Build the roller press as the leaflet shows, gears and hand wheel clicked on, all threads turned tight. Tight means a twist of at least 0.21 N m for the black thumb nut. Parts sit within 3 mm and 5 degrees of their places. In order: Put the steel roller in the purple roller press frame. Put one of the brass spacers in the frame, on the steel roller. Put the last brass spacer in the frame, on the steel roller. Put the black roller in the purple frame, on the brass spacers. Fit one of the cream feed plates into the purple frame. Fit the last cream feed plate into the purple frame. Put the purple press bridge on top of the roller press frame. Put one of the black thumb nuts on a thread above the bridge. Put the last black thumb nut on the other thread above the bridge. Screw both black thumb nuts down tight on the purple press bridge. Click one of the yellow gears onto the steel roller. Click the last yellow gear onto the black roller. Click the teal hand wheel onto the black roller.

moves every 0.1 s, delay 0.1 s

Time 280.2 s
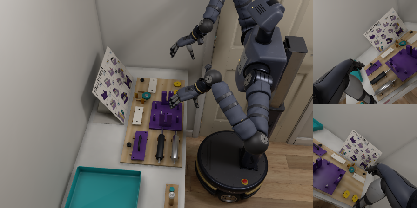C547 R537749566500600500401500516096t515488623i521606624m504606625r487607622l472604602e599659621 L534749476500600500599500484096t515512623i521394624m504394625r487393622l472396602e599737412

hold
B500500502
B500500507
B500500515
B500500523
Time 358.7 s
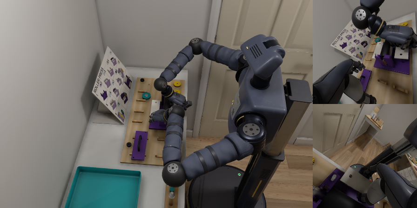C547 R532813529500600501600501491046t515516624i524576626m507576625r490543556l478542551e557742581 L508793481499600501567501426090t515505624i521400626m504400625r488400621l472403606e517743381

R500508499502500500500 L459519494500472500500t500494501
R500509500 L457521494500468500500t500488501i500505500m500502500e496511518
R500508500 L459522495500467500500t500501500i500501500m500501500
R500506501t502512498m499494499 L462525495500470500500t500504499
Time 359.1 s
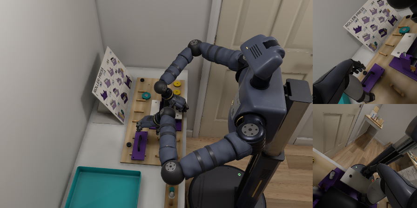C547 R532817529500600505600501491046t515516624i524576626m507576625r490543556l478542551e556744579 L492801478500600500590500456076t515497625i521406626m504405625r488405621l472405607e517747386

R500504500 L468526496500476500500i500499500
L479522497500486501500
L491517498500494501500t500501500
Rt501512499i500493499m500495499 L497510500
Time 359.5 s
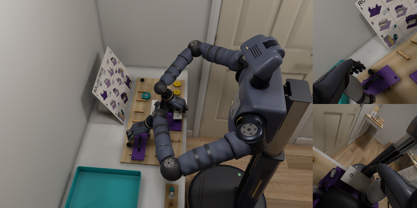C547 R532819529500600504600501491040t516518624i524574625m506571624r490543556l478542551e556745579 L478812476500600500600500490079t515500624i521406626m504406625r488405621l472405607e516754393

R502499500 L500505500
Rt501512499m500497500
hold
Rt500512498
R502499500500500500500
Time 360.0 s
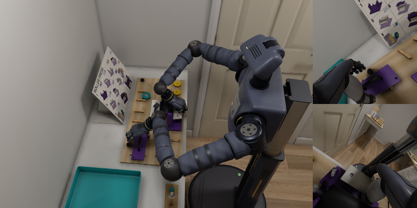C547 R532819529499600504600501491035t516519625i524571625m506567624r490543556l478542551e556745579 L477814476500600500600500491080t515501624i521406626m504406625r488405621l472405607e516756394

L501499500
hold
L501499500
L502499500
hold
L501499500
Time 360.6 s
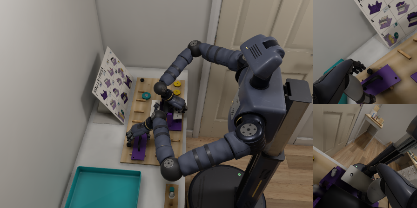C547 R531819529499600504600501491035t516520625i524571625m506567624r490543556l478542551e556745579 L477814476500600501600500491080t515501624i521406626m504406625r488405621l472405607e516756394

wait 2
R503493500e499492501
R503488500e500491502
R502489500t500513497i499494499m500497499
R500494500t500508498i499493499m500496499
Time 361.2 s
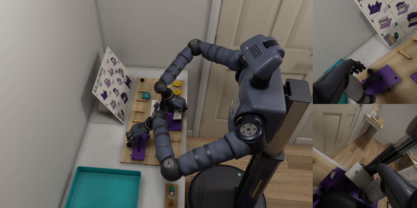C547 R532816529499600504600501491027t517526624i524569625m506567624r490543556l478542551e556743580 L477814476500600501600500491080t515501624i521406626m504406625r488405621l472405607e516755394

Rt500505499
hold
Rt500506499i500497500m500498500
Rt501507499
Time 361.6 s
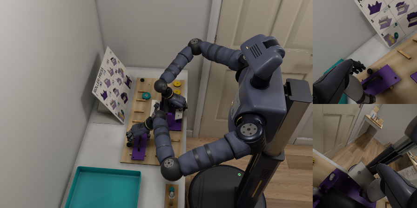C547 R532815529500600504600501491020t516529623i523564624m506563623r490543556l478542551e556742580 L478814476500600500600500491080t515501624i521406626m504406625r488405621l472405607e516755394

R501499500500500501500i500497500 L500501499
R501500500500500504500t501508498i500496499m500498500 L500511499
R501500500500500507500i500495499 L500522499
R501500500500500509500t501509498m500498500 L501527500e503511504
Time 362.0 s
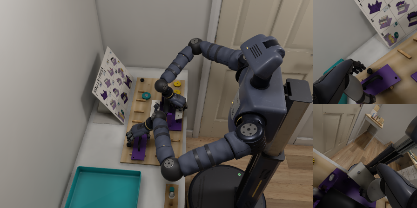C547 R532815529497600504600504491018t515529623i523563624m506561623r490543556l478542551e557742581 L477816476500600500600500491080t515501624i521406626m504406625r488405621l472405607e517756394

R501500500501500509500 L501526500t500495500i500503500m500504500r500504500l501504501e502509505
R501500500501500509500 L500521500t500494500i500504500m500505500r500505500l501504502
R501500499500500509500 L500516500t500494500m500505500r500505500l500503501
R501500500500500508500t501510498m500499500 L500508500t500495500i500504500m500505500r500505500l500509501
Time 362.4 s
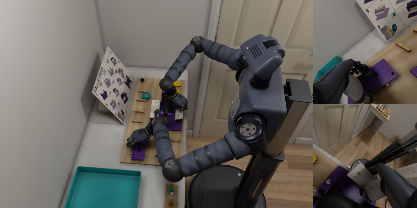C547 R532815529483598505598517491016t515530624i524562624m506559623r490543556l478542551e560741584 L478827476500600500600500491073t515497624i521408626m504409625r488408621l473408608e518761395

R500500500500499507500 Lt500495500i500504500m500505500r500505500l500508501
R500500500500500505500 Lt500499500m500499500r500505500l500506500
R501500500500500503500i499496500m500498500 Lt500499500i500499500m499500500r500501500l499500500
Lt500493500i500501500m500501500l500498500
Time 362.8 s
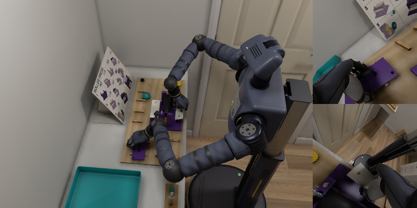C547 R531815529473596505596528491014t515532624i524561624m506558623r490543556l478542551e562740586 L478829476500600500600500491067t515495624i521412626m504412625r488413621l473417609e518762396

Lt500489500i500504500m500503500r500501500
Lt500487500i500505500m500504500r500502500
Rt502510497i500496499 Li500505500
Lt500487500i500506500m500505500l500501500
hold
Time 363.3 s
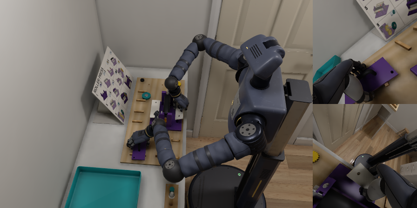C547 R531815529472596504595529491013t515531624i524561625m506557623r490542556l478542551e563740587 L478829476500600501600500491065t516493624i521412626m504412625r487412621l472415609e518762396

L500500500
L499501500
hold
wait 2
R500504499
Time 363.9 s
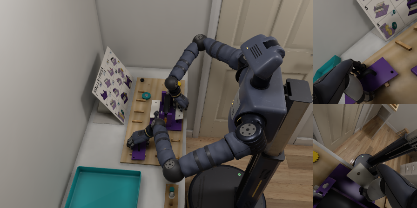C547 R531815529472596504595529491013t515531624i524561625m506557623r490542556l478542551e563740587 L477829476500600501600500491065t516493625i521412625m504412625r487412621l472416609e518762396

R500507499501500500500
R500510500t503510497i499496499
R500511500
R501510501
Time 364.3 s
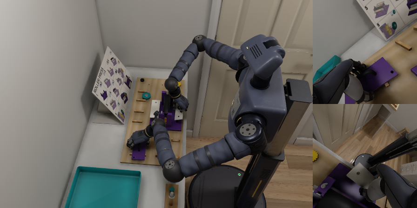C547 R531817528471596505595529491014t514530624i524562625m506557623r490542555l478542551e562741586 L477829476500600501600500491065t516493625i521412625m504412625r487412621l472416609e518762396

R501508501
hold
hold
hold
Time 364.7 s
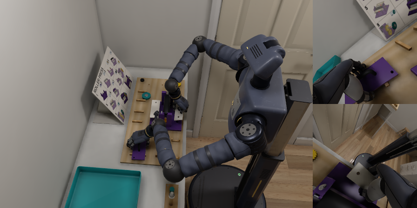C547 R531819528471596504595529491016t516529624i524563625m506557623r490542554l478542551e562742586 L477829476500600500600500491065t516493625i521412625m504412625r487412621l472416609e518762396

R500502501
R500500501
R500498501
R500497501e497496498
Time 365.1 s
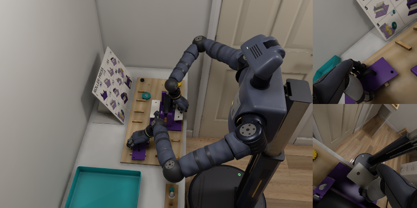C547 R531818528471596504595529491015t516529624i524562625m506557623r490542554l478542551e563742586 L477829476500600501600500491065t516493625i521412625m504412625r487412621l472416609e518762396

R500497501e498496499 Lt499488499
R500497500e498496499
hold
hold
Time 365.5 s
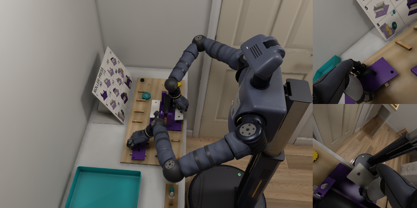C547 R531817529472596505595529491014t515530624i524562625m506557623r490542555l478542551e562740586 L477829476500600500600500491065t516493624i521412625m504412625r487412621l472416609e518762396

hold
R500501501499499503500
R500501501497499506500
R500502502495499508500
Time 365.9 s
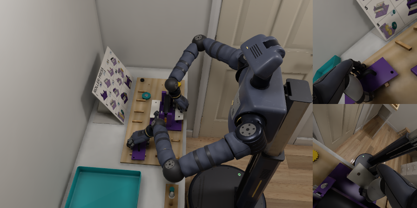C547 R531817529470595504595530491014t515530624i524561625m506557623r490542555l478542551e563740586 L477829476500600500600500491065t515493624i521412625m504412625r487412621l472416609e518762396

R499503503495499510500
R498504503494499511500 L500500500
R498503503494498511500
R499503503494498512500
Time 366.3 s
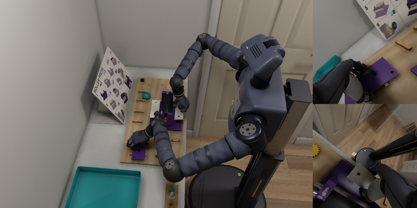C547 R530818529457590496590543490014t515530624i524561625m506557623r490543555l478542551e570741592 L477829476500600500600500491065t515493624i521412625m504412625r487412621l472416609e518762396

R499503503494499511500
R499503502495499510500
R498502502496499509500
R499502501497499506500
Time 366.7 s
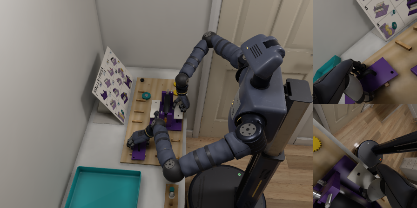C547 R529819530442581488582556487014t515530624i524561624m506557623r490543556l478542551e578742596 L477829476500600500600500491065t515493624i521412625m504412625r487412621l472416609e518762396

R499501501497499504500
hold
R500500500500500501500
hold
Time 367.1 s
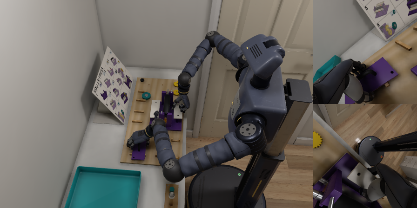C547 R528819530437576484578561486014t515530624i524561624m506557623r490543556l478542551e582742598 L477829476500600500600500491065t515493624i521412625m504412625r487412621l472416609e518762396

hold
R500501500498500502500
R499501500496501504500
R499501500
